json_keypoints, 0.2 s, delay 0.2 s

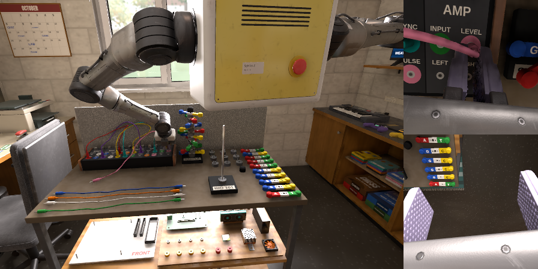R 366 -420 471, 0 0 -100, 0 -100 0, 94. L 485 198 94, 47 -12 -87, -25 -97 -1, 10. Camera -514 268 528, 91 -23 -36, -25 -97 -1
{"right": {"points": [366.1, -419.8, 591.2, 366.1, -362.9, 471.2, 366.2, -476.9, 471.2]}, "left": {"points": [427.7, 212.4, 198.3, 480.7, 183.5, 93.5, 488.4, 212.7, 93.7]}}

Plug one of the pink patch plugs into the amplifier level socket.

{"right": {"points": [366.3, -419.9, 591.2, 366.2, -363.0, 471.2, 366.4, -477.0, 471.3]}, "left": {"points": [427.0, 211.4, 186.6, 481.0, 188.1, 81.5, 486.1, 207.5, 81.7]}}
